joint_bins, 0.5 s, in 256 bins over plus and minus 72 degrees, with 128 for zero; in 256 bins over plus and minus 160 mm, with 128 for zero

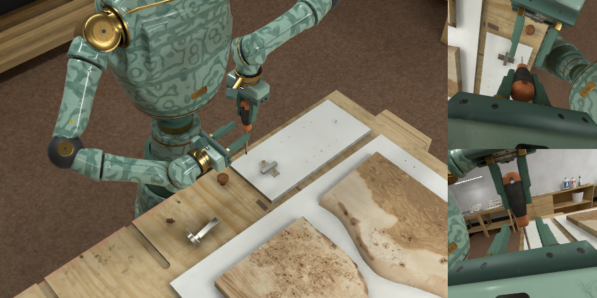R joints 44 50 -72 102 -23 50 -131, 384 -52 1070, -1 99 10, 100 1 0, 50. L joints 104 11 -96 103 -113 99 -25, 383 -20 1117, 2 -3 -100, -100 -10 -2, 31. Torso joints 416. Base. Camera 1263 -820 2274, -52 43 -74, 64 76 -1

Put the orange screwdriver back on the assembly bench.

129 122 127 129 127 120 133 116 128 128 128 128 128 128 128 51 128 128 128 128
